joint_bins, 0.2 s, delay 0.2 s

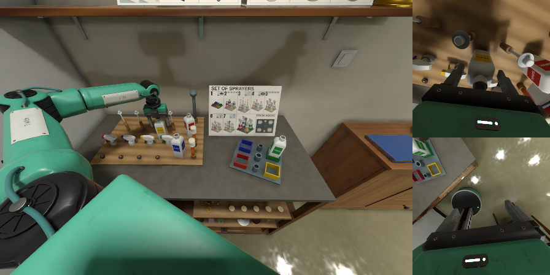R joints -9 129 26 112 131 -87 33, 451 -365 1293, 0 0 -100, 0 -100 0, 110. L joints 94 79 -106 94 -90 79 -130, 525 567 975, -1 0 -100, 58 -82 0, 80. Torso joints 696. Base. Head 29 46. Camera 124 40 1489, 61 34 -72, 49 -87 0

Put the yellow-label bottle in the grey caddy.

128 128 128 128 128 128 128 255 128 128 128 127 129 128 127 100 128 128 128 128 128 128
